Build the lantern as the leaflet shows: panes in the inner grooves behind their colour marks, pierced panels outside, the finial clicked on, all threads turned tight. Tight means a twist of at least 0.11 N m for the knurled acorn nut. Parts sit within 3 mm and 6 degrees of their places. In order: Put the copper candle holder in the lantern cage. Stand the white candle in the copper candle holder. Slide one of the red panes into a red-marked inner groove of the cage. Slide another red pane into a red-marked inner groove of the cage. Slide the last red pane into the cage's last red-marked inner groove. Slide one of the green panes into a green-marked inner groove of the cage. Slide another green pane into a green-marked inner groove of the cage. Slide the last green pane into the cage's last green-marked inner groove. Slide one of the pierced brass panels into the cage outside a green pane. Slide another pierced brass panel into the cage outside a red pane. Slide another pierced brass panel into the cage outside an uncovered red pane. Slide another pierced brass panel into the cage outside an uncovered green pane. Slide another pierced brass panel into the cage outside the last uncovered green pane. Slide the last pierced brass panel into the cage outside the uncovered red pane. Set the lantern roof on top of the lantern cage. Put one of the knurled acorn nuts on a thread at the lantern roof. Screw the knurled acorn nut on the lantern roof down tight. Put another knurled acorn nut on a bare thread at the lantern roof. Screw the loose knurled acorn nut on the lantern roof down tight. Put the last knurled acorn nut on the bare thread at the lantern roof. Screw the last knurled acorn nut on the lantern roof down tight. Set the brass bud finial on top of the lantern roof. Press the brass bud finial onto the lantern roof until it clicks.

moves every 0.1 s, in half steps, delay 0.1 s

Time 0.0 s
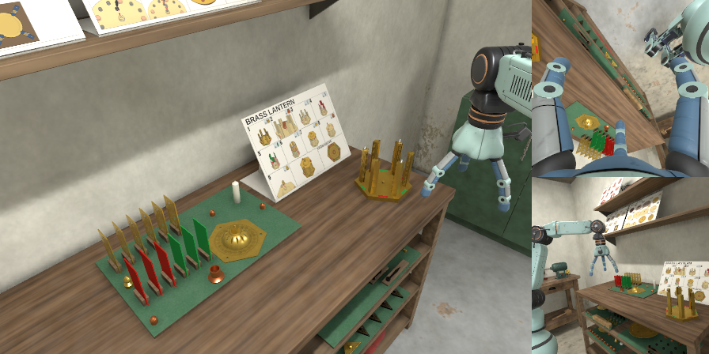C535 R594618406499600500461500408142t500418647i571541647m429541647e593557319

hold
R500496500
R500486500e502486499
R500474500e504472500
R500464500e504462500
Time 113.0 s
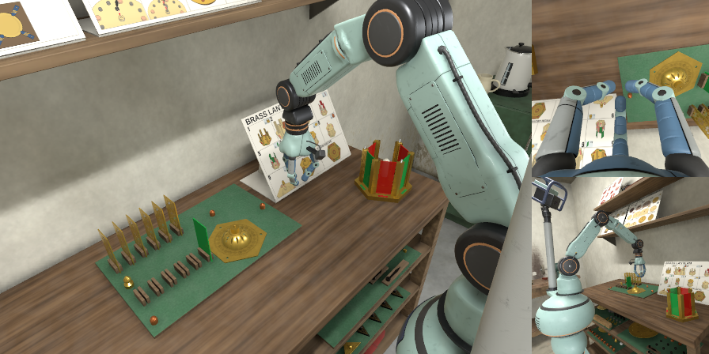C535 R509648460502600500401502488018t500483646i515508647m485509646e548537400

R400500457501472502500
R400500457501472502500
R400500457499470503500
R401500458499472503500
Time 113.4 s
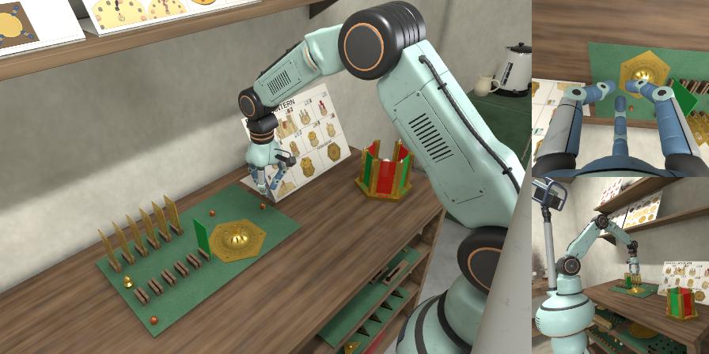C535 R487648451502600501406502467018t500483646i515508647m485509646e538540397

R400500457498472501500
R400500457498472501500
R400500457501472502500
R403500458501472502500
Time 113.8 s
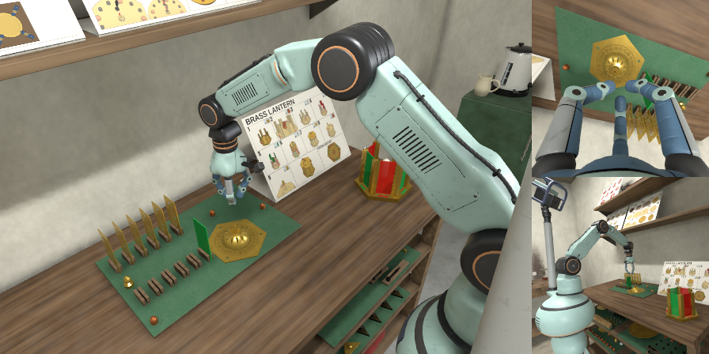C535 R465648441502600500415501447018t500483646i515508647m485509646e527547394

R416510463499476503500
R436526474499482503500
R460534483501488502500
R482532493
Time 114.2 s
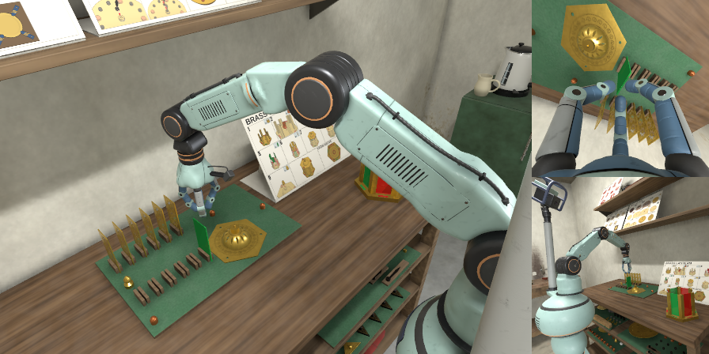C535 R446651432501600500427501432018t500483646i515508647m485509646e515559391

R495522498
R500510500
hold
hold
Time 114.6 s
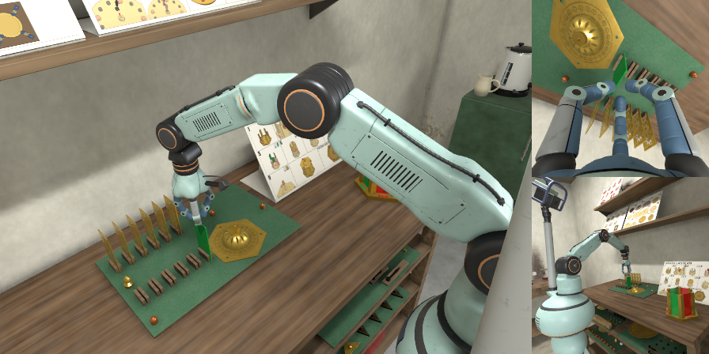C535 R444655432501600501428501431018t500483646i515508647m485509646e514561391

R499506503
R499514503498498501500
R499520503
R499522503t500505500i495497500m504498500
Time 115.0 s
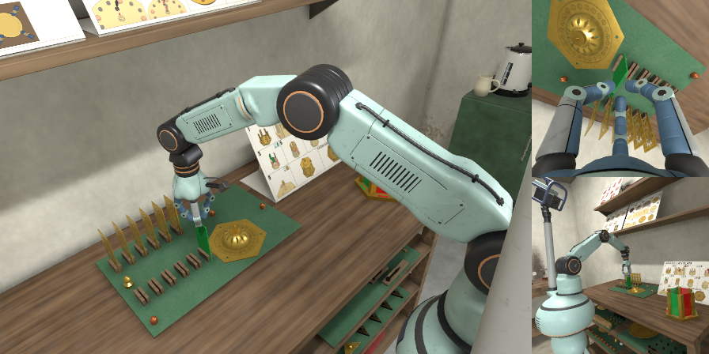C535 R444657432500600500428500430018t500483646i515508647m485509646e514561392

R501522502
R500516500t500505500i495497500m504498500
R500508500t500505500i495497500m504497500
Rt500505500i495497500m504497500
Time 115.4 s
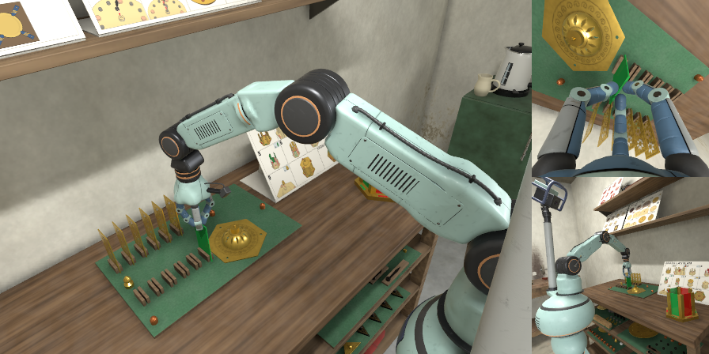C535 R444661432500600500428500430008t500488647i510506647m489507646e513564392

Rt500499500i495497499m504497500
Rt500504497i494496496m504497497
Rt500513493i485490490m514492491
Rt500521488i479486483m521488484
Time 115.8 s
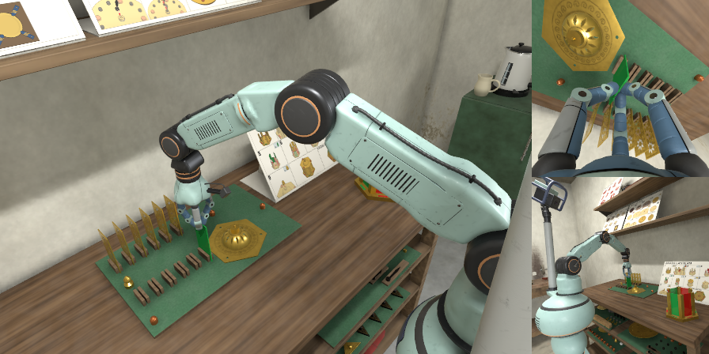C535 R444661432500600500428500430002t500489646i506504647m492505646e513564392

Rt500522487i477485481m522486482
R500498500i478484481
R500486500m521486483
R500474500
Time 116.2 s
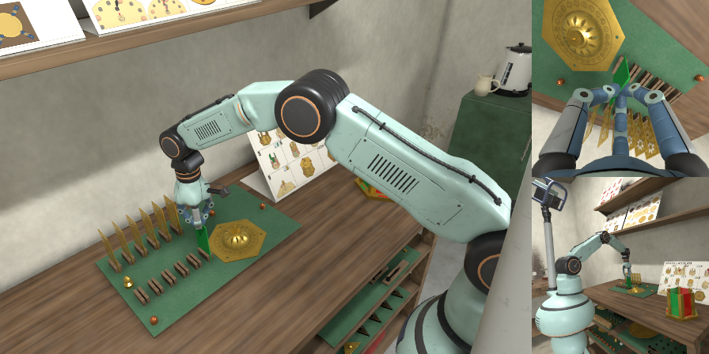C535 R444660433500600500428500430000t500492646i505505646m494505645e513563392

R500468500
R500470500
R500482500
hold
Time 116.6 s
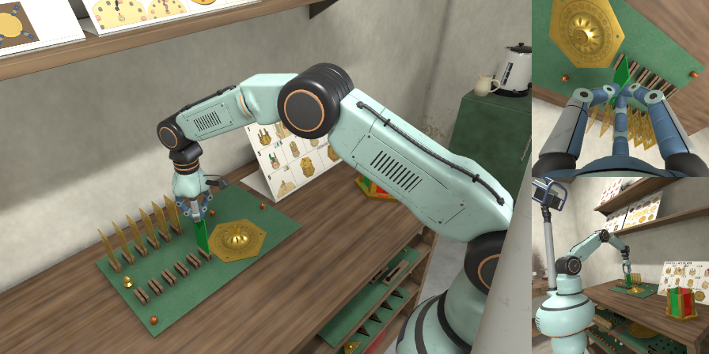C535 R444655433500600500428500430000t500492646i505505646m494505645e514561392

hold
R508494503i479483481m520485483
R519484509500498500500
R537470519500494500500
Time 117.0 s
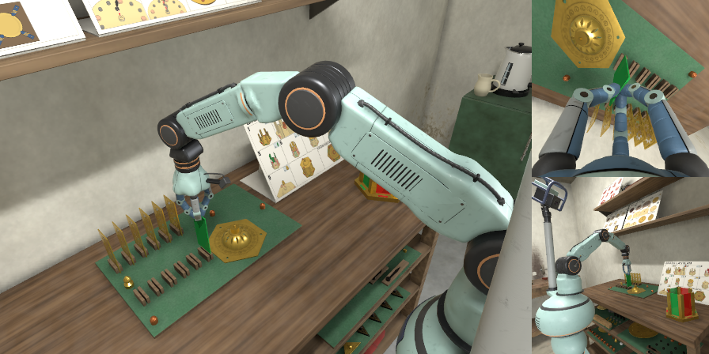C535 R445653433500600500428500430000t500492646i505504646m494504645e515560392

R555460526500490500500
R569452533500488500500
R578450538499486498500
R583452540499486498500i480482481
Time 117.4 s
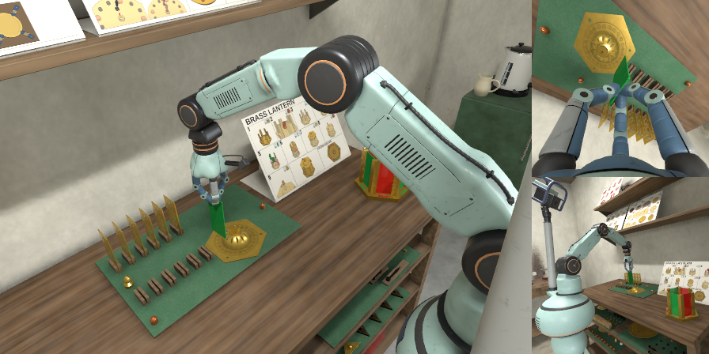C535 R458644439499600500434500425000t500492646i505504646m494504645e523551393

R583458540501488497500
R586462541501488497500
R587468543499486498500i480482482m519484484
R588472542499486498500
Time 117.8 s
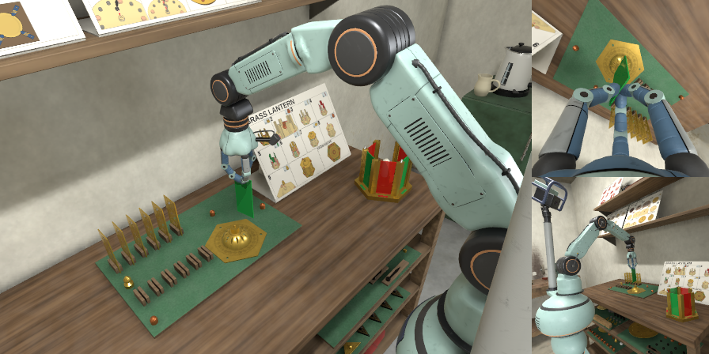C535 R477635448500600500442500419000t500491646i505504646m494504645e535541394

R589476544501488497500
R589476544502488499500
R591478543500488500500
R591478543499488498500
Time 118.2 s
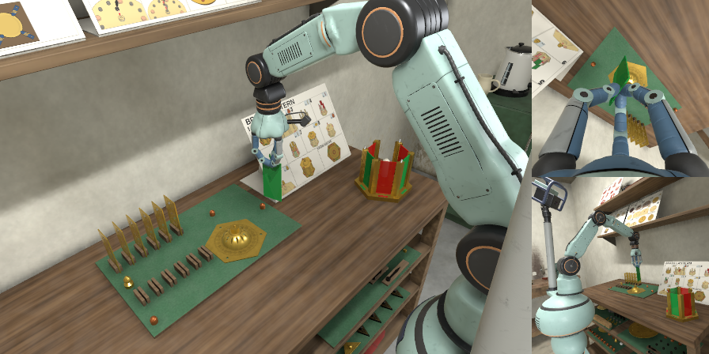C535 R496630458500600501450500413000t500491646i505504646m494504645e545534395

R589478544501486497500
R589478544501486497500
R589478544501488497500t500521487i481481482
R591478543501488497500
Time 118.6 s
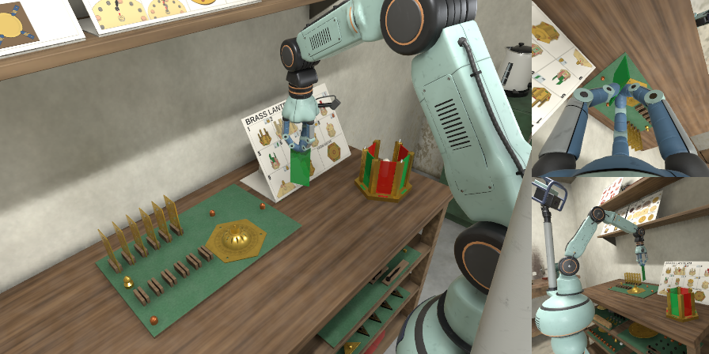C535 R516625468500600501459501409000t500491646i505504646m494504645e555531396

R592478545499488498500
R590478546499488498500
R587480545502488499500
R580480539502488499500i482481483m518485485
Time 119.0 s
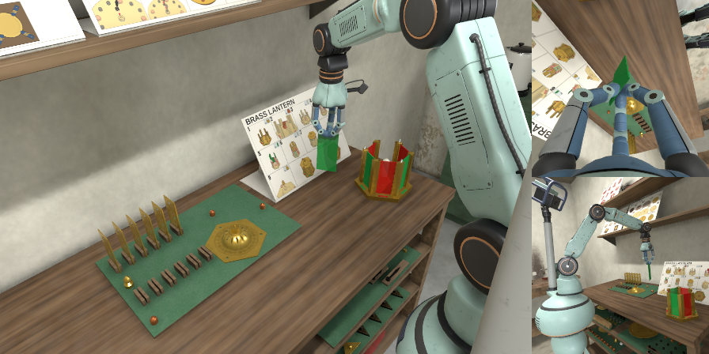C535 R536620478501600501468501405000t500491646i505504646m494504645e563530399

R571482532501490497500
R551488526501492497500t500520487i477486480m522487482
R531494515
R514496507500498500500
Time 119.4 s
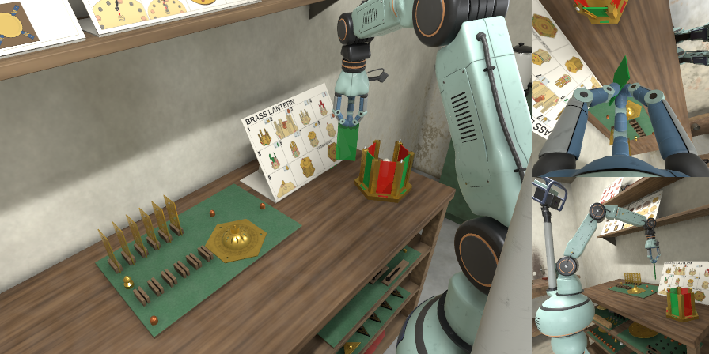C535 R550617484501600501475502403000t500491646i505504646m494504645e568530402

hold
hold
hold
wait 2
B500498500
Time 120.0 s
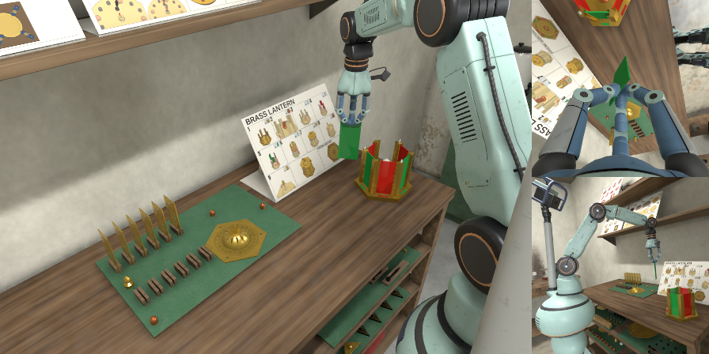C535 R551617485501600501475502403000t500492646i505505645m494505645e569531402

B500493500
B500488500
B500484500
B500479500
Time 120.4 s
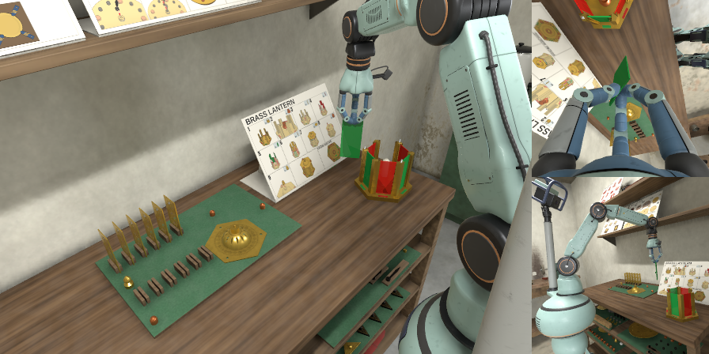C535 R553617487501600502475502403000t500492646i505505645m494505645e571531404

Rt500520488i477484480 B500475500
B500472500
B500469500
B501467500
